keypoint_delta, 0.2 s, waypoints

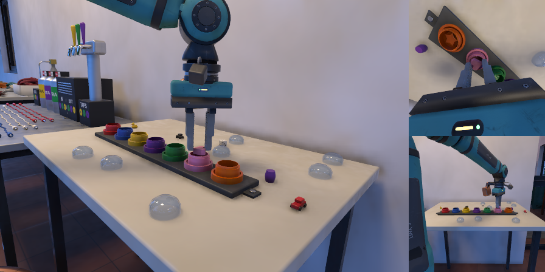R -5 129 473, 0 100 0, -98 0 -18, 24. Camera 191, 1 23 97, 100 -4 0

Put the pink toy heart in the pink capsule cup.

R499508502495501500504501501
